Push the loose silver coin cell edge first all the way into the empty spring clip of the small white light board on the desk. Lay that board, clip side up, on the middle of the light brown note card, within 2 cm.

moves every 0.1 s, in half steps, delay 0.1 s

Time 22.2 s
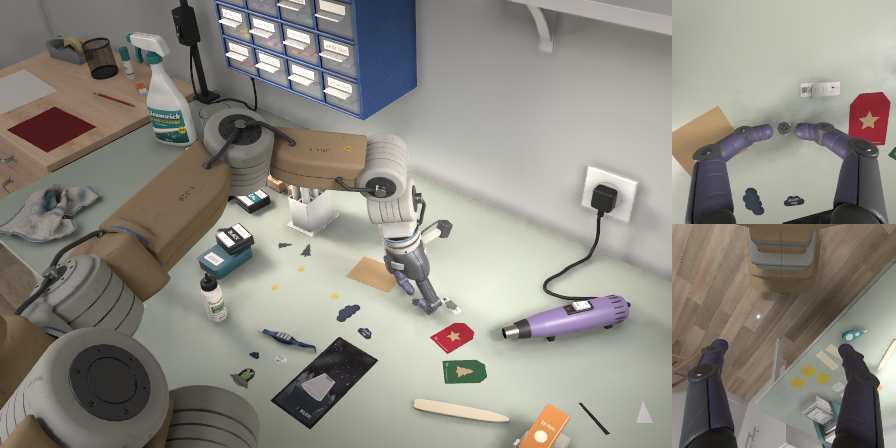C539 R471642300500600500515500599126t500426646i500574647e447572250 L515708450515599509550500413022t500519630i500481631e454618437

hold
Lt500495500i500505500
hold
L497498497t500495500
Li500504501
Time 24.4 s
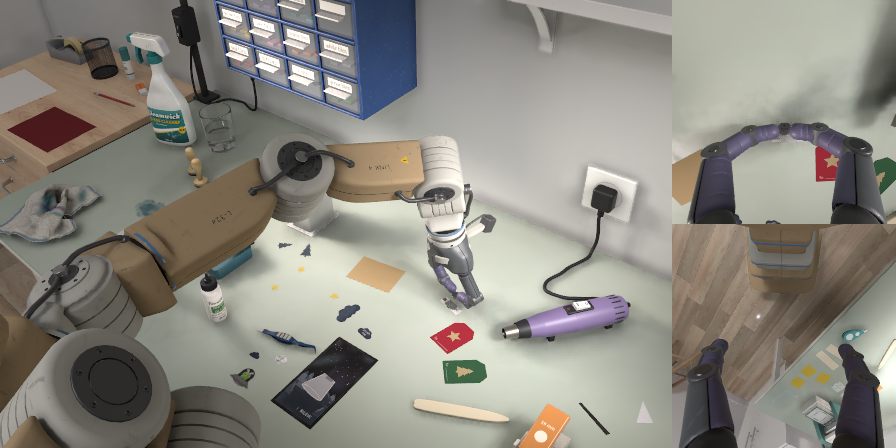C539 R471642300500600500515500599126t500426646i500574647e447572250 L533706450514599508549500413010t500514630i500487631e475621421

L499506498
hold
hold
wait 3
L495494497
hold
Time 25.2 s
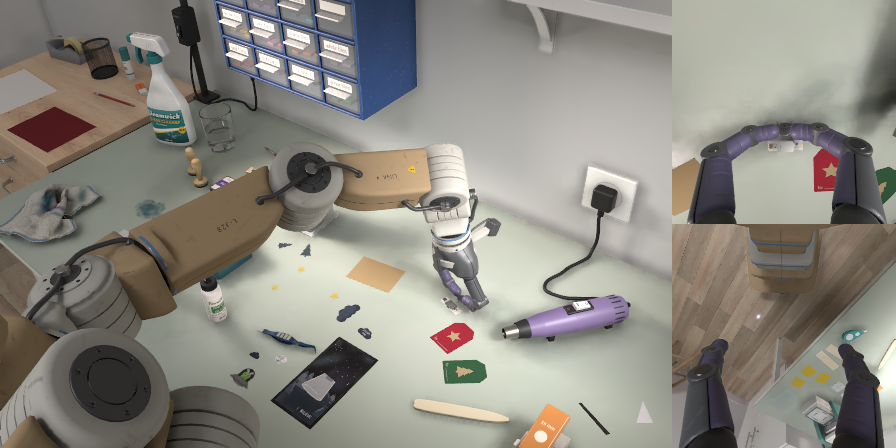C539 R471642300500600500515500599126t500426646i500574647e447572250 L534707450515599508549500413010t500514630i500487631e475622420

hold
L493496498
hold
L495496497
L492498494
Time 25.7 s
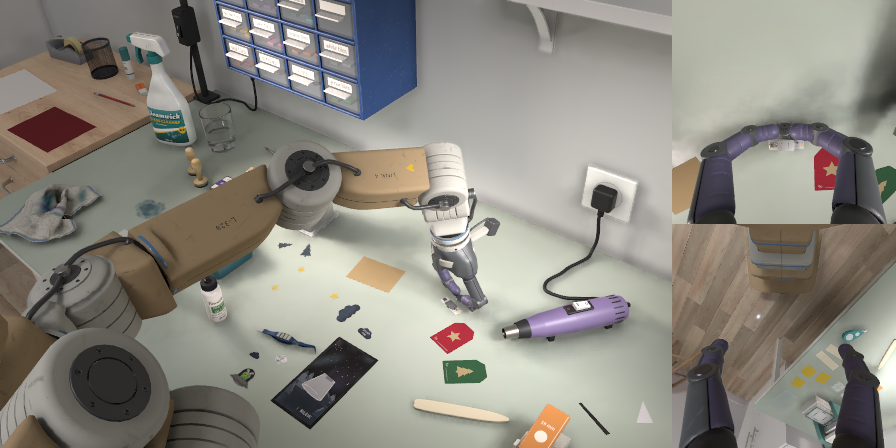C539 R471642300500600500515500599126t500426646i500574647e447572250 L534707450515599508550500413010t500514630i500487631e475622421

L488500492
L486498493
L489496493
L490496495
hold
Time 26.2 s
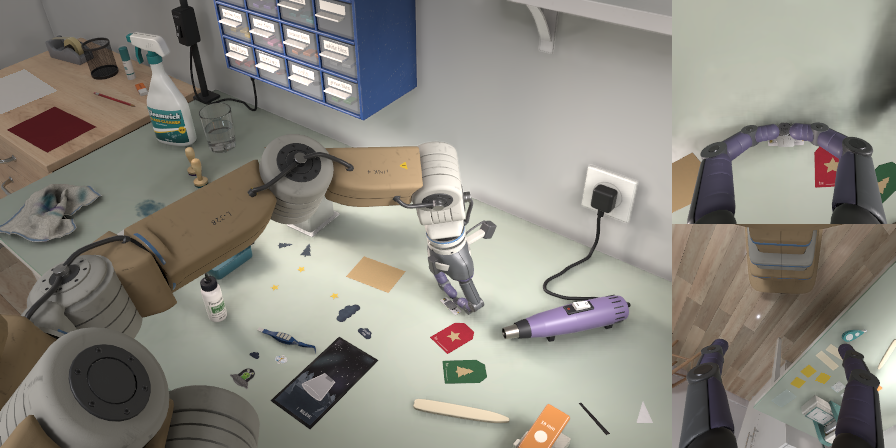C539 R471642300500600500515500599126t500426646i500574647e447572250 L532708449515599509550500413010t500514630i500487631e472621424

L493496495
L493498495
L492498496
L492498496
L492496494
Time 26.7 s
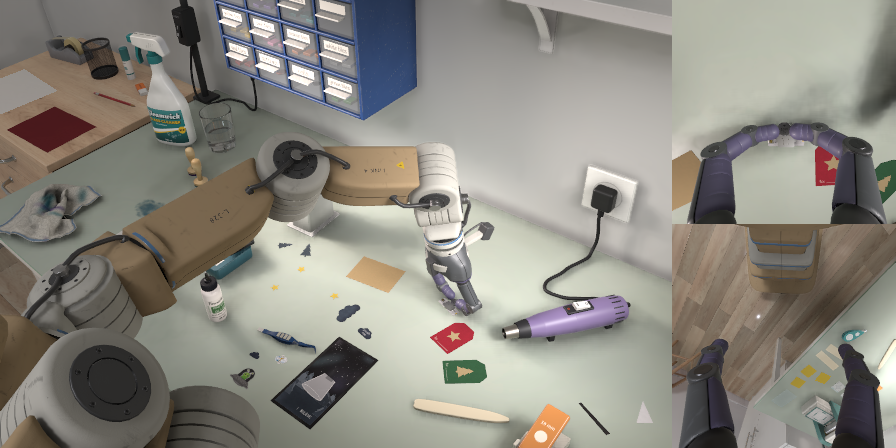C539 R471642300500600500515500599126t500426646i500574647e447572250 L531708448515599508550500413010t500514630i500487631e471621425

L489496493
L488496492
L485496492
L485496492
L485496492
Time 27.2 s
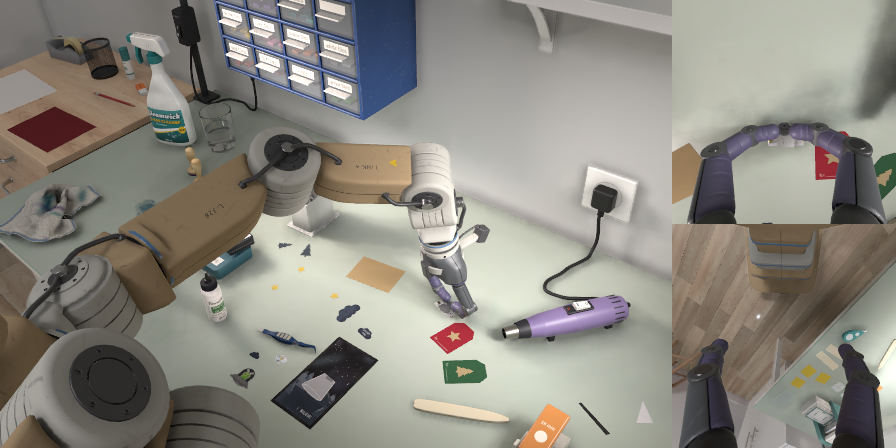C539 R471642300500600500515500599126t500426646i500574647e447572250 L528708447515599509550500413010t500514630i500487631e468620428

L488496492
L489496493
hold
hold
hold
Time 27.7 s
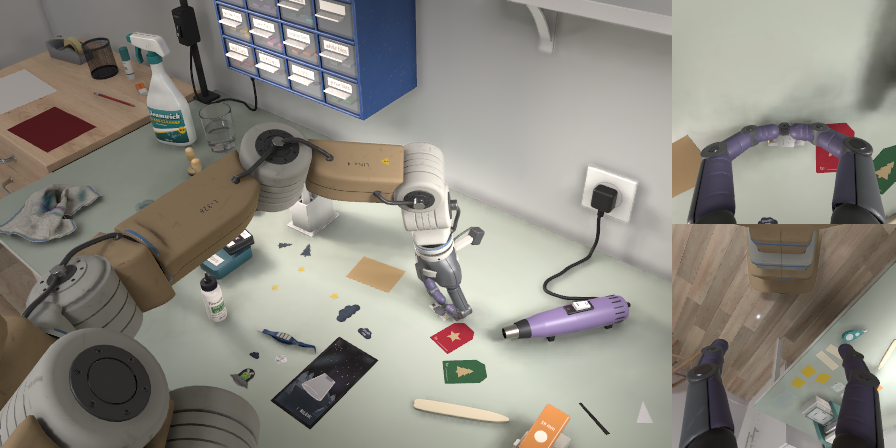C539 R471642300500600500515500599126t500426646i500574647e447572250 L527708446515599509550500413010t500514630i500487631e466620429

hold
hold
L497498497
hold
hold
hold
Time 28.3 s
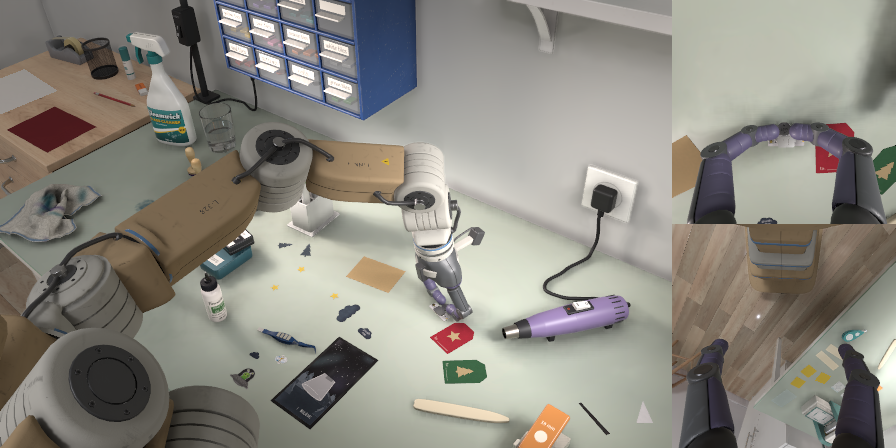C539 R471642300500600500515500599126t500426646i500574647e447572250 L527708446515599508550500413010t500514630i500487631e466620429

hold
L497496497t500499500i500502499
Lt500499500i500501500
L497494497t500502500i500498500
L496492498500498500500t500504500i500496500
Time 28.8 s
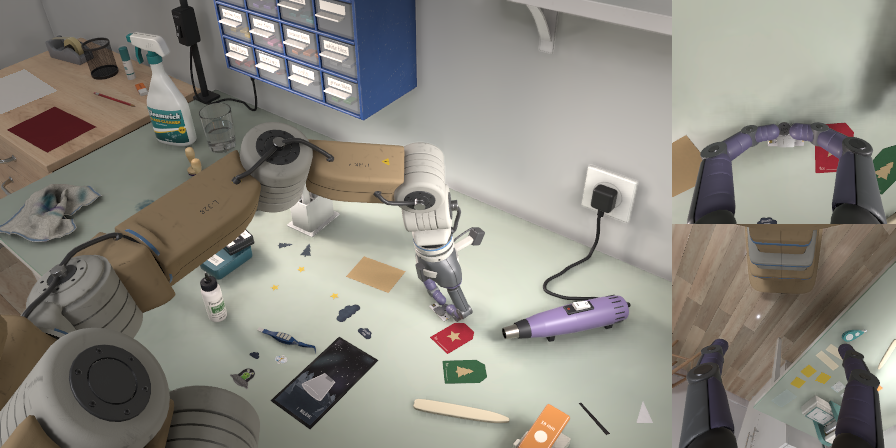C539 R471642300500600500515500599126t500426646i500574647e447572250 L527708446515599508550500413010t500514630i500487631e466620429

L496488498500488500500t500508500i500491500
L496484495498474501500t500509501i500490500
L496486495495450504500i500492500
L495492497494426505500
L495496494492410506500t500501499
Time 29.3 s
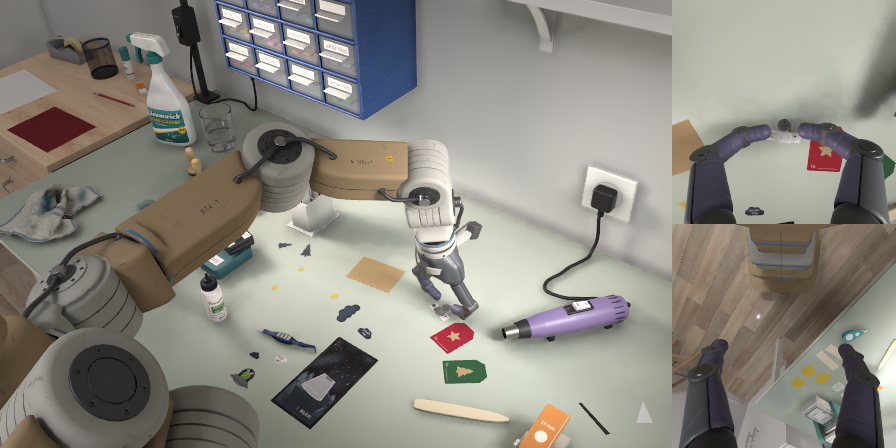C539 R471642300500600500515500599126t500426646i500574647e447572250 L527706445510599509571499430031t500524631i500477631e470620426

L495496494492402506500
L493496495490402503500e555528435
L493498495488402502500e548534430
L493496495492410499500e536532446
L495494494493422498500
